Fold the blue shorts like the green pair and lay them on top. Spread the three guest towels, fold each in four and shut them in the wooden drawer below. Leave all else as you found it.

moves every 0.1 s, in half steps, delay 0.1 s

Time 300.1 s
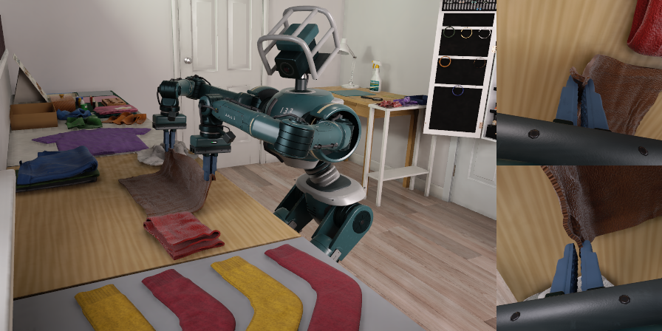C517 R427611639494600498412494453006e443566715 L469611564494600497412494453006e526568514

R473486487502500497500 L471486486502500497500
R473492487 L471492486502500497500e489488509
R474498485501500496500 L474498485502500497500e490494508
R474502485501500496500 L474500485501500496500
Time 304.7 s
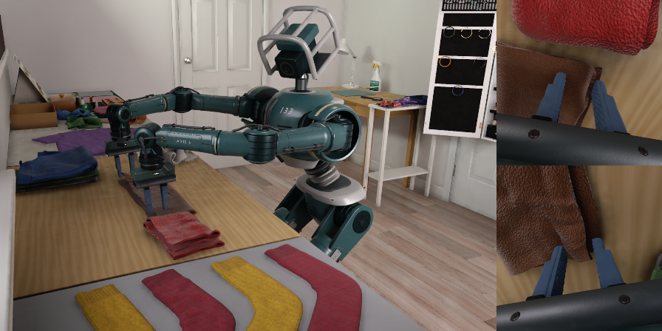C517 R393629621503600502412504453032e434573682 L434628545503600501412503453032e506576530

R469502485494500513500 L469502485494502513500
R468502484492500512500 L468502484494500513500
R471500486491500513500 L471500483494500513500
R476498486494500513500 L476498486494500513500
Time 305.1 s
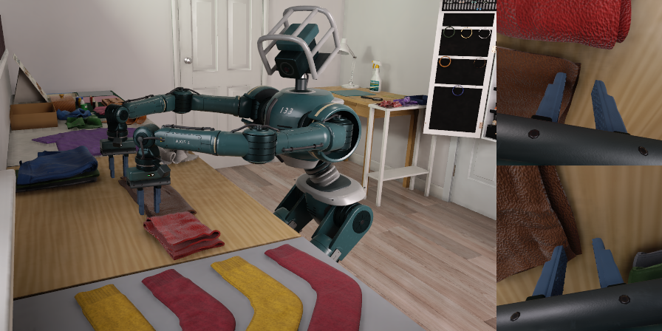C517 R387629617494600497412494453032e434574680 L427629542494600497412493453032e505577531

R482490491496500509500 L482490491493500510500
R488480492497500505500e502482497 L487480494496500507500
R491466496497500505500e501480498 L491466496
R495458497e503482499 L494458498498500503500
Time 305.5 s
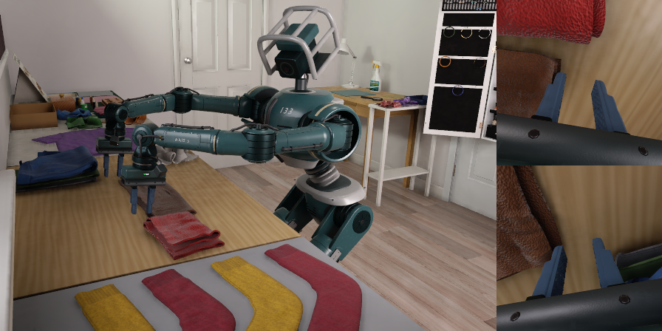C517 R382626615487599493413486453032e434572680 L423626540487599493413485454032e505576531

R502458501500500500500 L502456501500500500500
R508456503502500497500 L508456503503500495500
R516454508504500493500 L516456508504500493500
R523450513503500492500 L523452513503500492500
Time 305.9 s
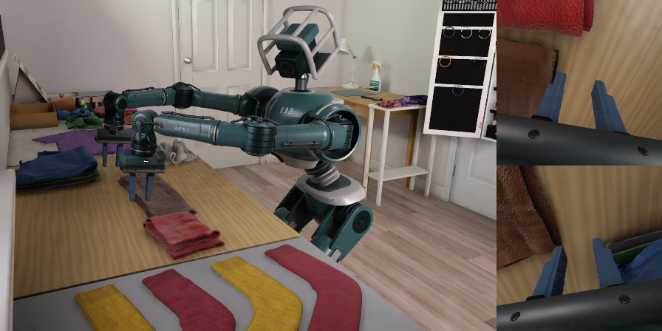C517 R383617615487599493413485453032e435568680 L423617539487599493413485454032e505571532

R529448517503500492500 L531448515502498494500e508468496
R531450518504500493500 L531448518503500495500e515470491
R522468510 L521468509502500497500e505482496
L506490502
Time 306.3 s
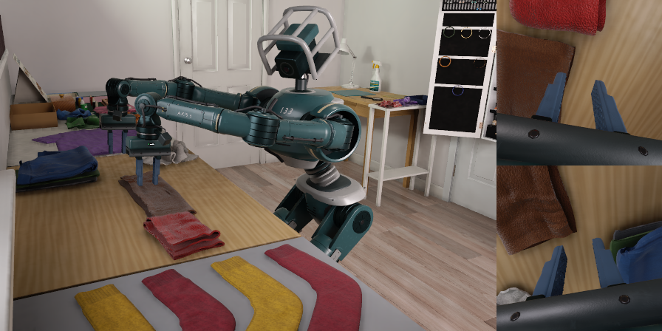C517 R389606618492600495412491453032e436563682 L429606543492600495412490453032e507565531

hold
hold
R503504502499514497500 L516498494501502498500
R508508506499526497503 L530496487501506498503
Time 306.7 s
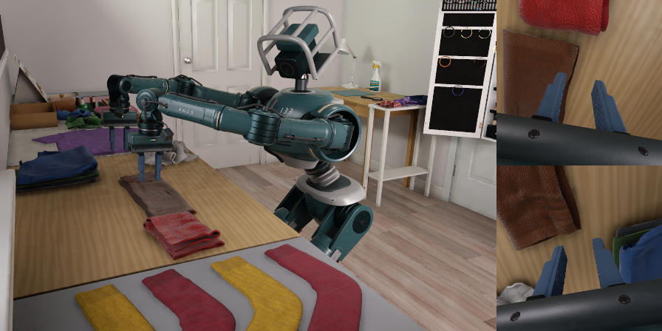C517 R389605619493600496412492453032e436563682 L430605543492600496412491453032e507565531

R510510507499530497500e501496510 L533494483501508498500
R510510507499532497500 L533494486501508498500
R508508506499532497500 L533494486501506498500
R508510506499530497500 L533494483499506497500
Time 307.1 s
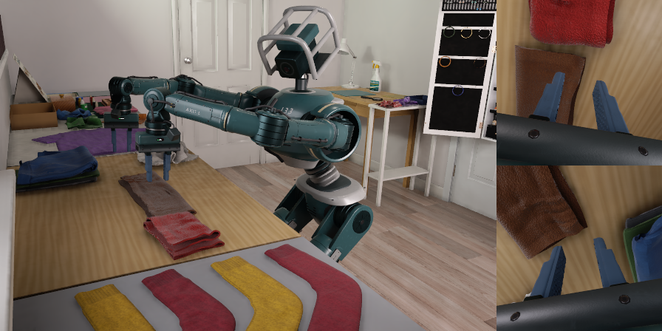C517 R391607620494600497404494474035e436562684 L437603540493600497410493458035e513565525

R510510507499530497500 L533494483499508497500
R510510507498530496504 L534494484501508498500
R510508507498530496500 L533496486502506497503
R508510506499530497504 L532496485502506497500
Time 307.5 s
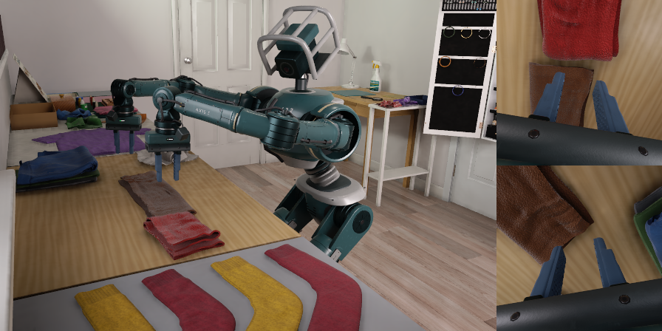C517 R393609621496600497400496497036e436564687 L444602537494600497407494463035e519565520

R508510506499530497500 L532494485501506498500
R510510507499530497500 L534494484501506498500
R510508507499530497500e500498507 L533494486499508497500
R510510507501530496503e502498508 L532494485499508497503
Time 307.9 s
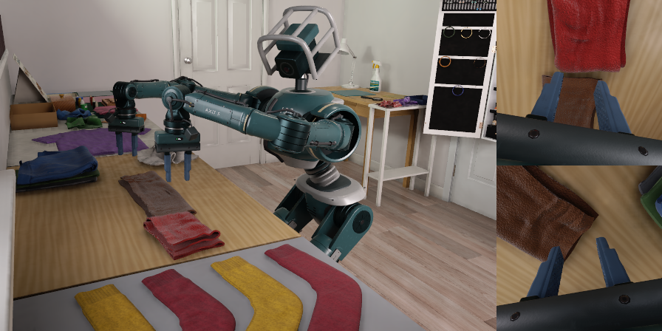C517 R395611623498600497402498520040e436565689 L452601534496600499406495467038e525565516

R510510507498530496500e501498510 L533494483501506498500
R508510506499530497500 L534494484501506498500
R508508506499530497500 L533494486501506498500e530492487
R511508505499530497503 L532494485502508497500e529492488
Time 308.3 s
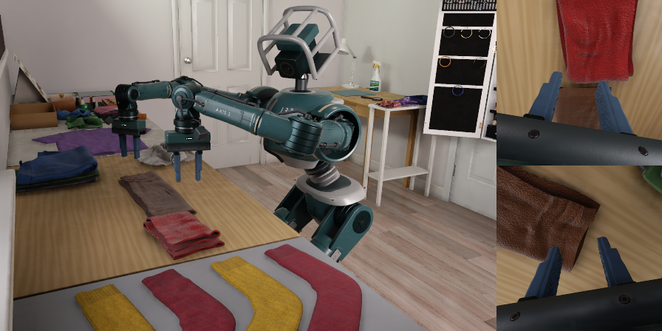C517 R397613624500600497409501542043e436564691 L459600530497600499404497472041e531565512

R510510507498530496500 L533494483501508498500e528500487
R508508506498530496500 L534496484499506497503
R508510506499530497500 L533496486499506497500
R511510505499530497500 L533494486501508498504e530494491
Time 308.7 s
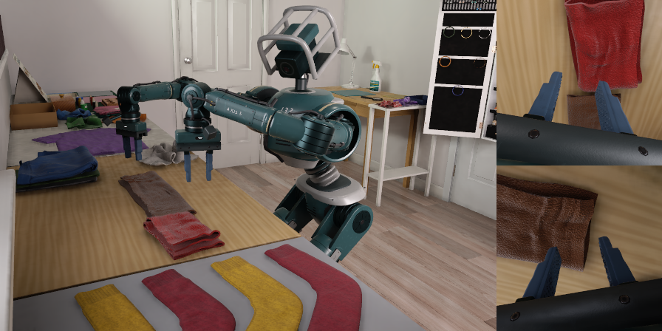C517 R400615626501600495422504562046e436565694 L466599527498600499403498477041e538565509

R510510507499530497500 L532494485501506498500e532490492
R508508506499532497504 L533494483501506498500e530498491
R508508506499532497500 L534494484502508497500
R508510506501528496500 L532494485e528494494
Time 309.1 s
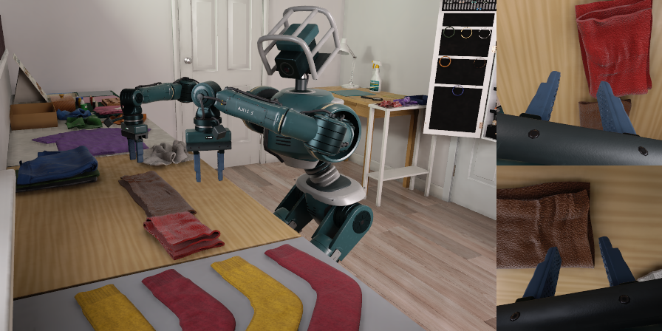C517 R402617627502600495439506579049e437566696 L474597523499600500402499482045e545564507

R505506503499516497500 L517496492499504497500
L507498497
R500500500 L500500500500500500500
hold
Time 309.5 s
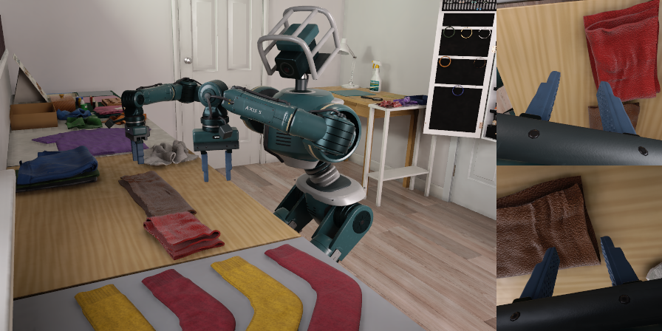C517 R403618628503600494450507586050e437566697 L478596521501600500401501486045e548563506

hold
hold
R500510500
R500520500
R500524500
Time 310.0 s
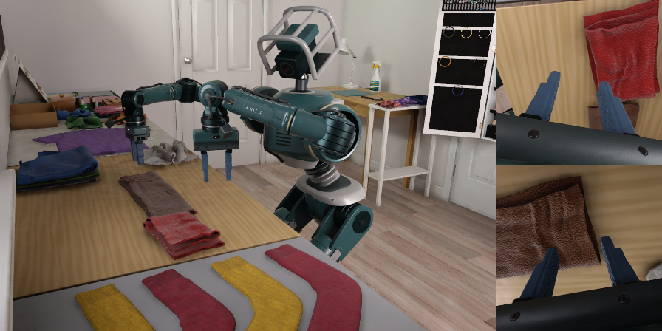C517 R403619627503600494450507586050e437567698 L478596521501600500401501486045e548563506

R501524498500498500500
R501524498
R500524500
R500522500
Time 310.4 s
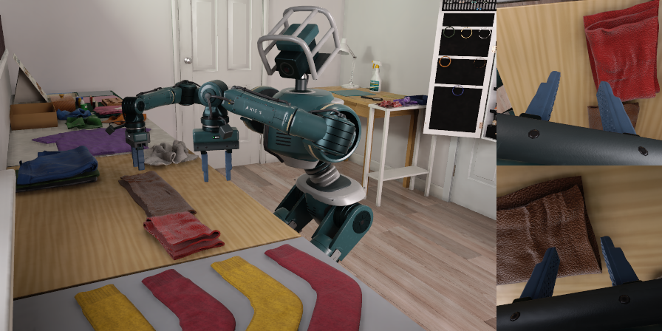C517 R403625627504600494449507586050e436569698 L478596522501600500401501486045e548563506

R500522500500498500500
R500524500
R500522500
R500512500
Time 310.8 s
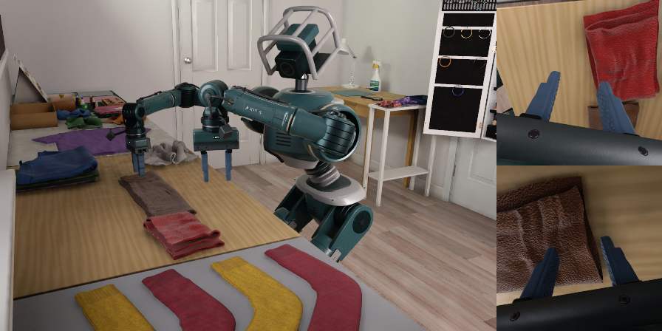C517 R403630627504600494448507585050e436571698 L478596522501600500401501486045e548563506

hold
hold
hold
R498502499e499496497
R498506499e499494494
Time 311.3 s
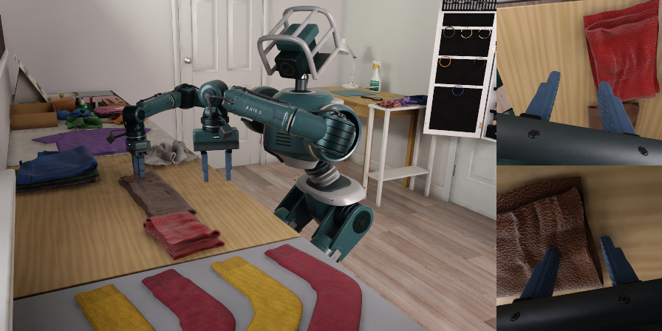C517 R403631627504600494448507585050e436572698 L478596522501600500401501486045e548563506

R501508498
R500508500
R500508500
R500510500
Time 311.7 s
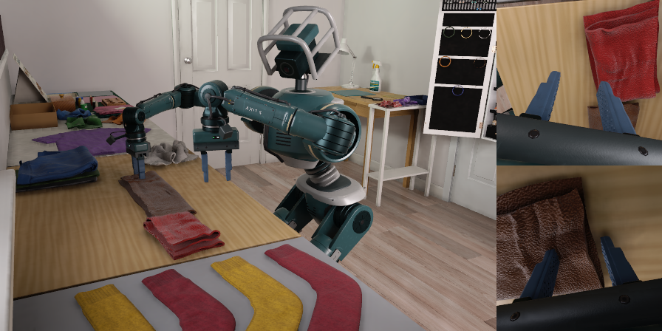C517 R403633627504600494448507585050e436572697 L478597521501600500401501486045e548563506

R500510500
R500500500
hold
hold
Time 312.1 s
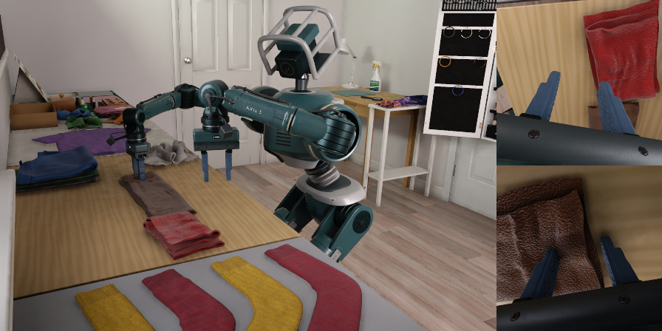C517 R403633627504600494448507585050e436572697 L478596522501600500401501486045e548563506

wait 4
R500504500
R500506500
R500506500
R500506500498500499500
